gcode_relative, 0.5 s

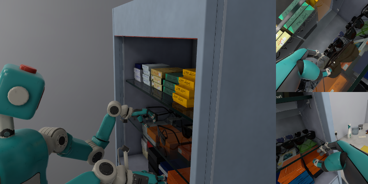R 417 147 52, 16 91 -37, 99 -17 0, 14, tips 10 19 82, 16 43 83, 4 43 83, -7 26 44, -14 25 39. L 261 469 69, 56 25 -79, -67 -42 -61, 19, tips 10 -17 82, 16 -46 83, 4 -46 83, -7 -26 44, -14 -26 40. Camera 624 -417 435, -42 88 -23, 90 43 0

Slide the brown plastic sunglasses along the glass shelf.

T1 G91 G1 X0.2 Y0.2 Z-0.1 A0.0 B0.0 C0.0 S14.4
T2 G91 G1 X25.1 Y19.0 Z-21.5 A-3.2 B5.8 C-0.2 S19.3
